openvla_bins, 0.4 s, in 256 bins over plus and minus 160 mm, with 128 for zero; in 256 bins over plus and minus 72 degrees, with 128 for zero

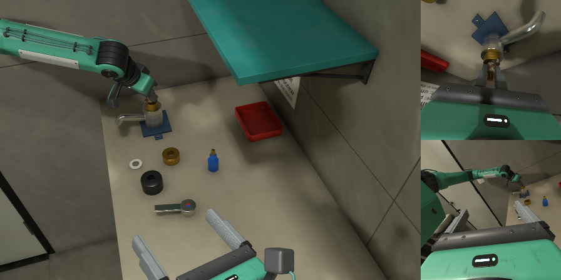R -43 127 495, -58 -52 62, 78 -16 60, 110. L -176 -130 1051, 28 31 91, -83 -40 39, 17. Base. Camera 773, -1 -70 -72

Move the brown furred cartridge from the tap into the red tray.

128 128 128 128 128 128 255 128 112 111 128 128 128 0 128 128 128
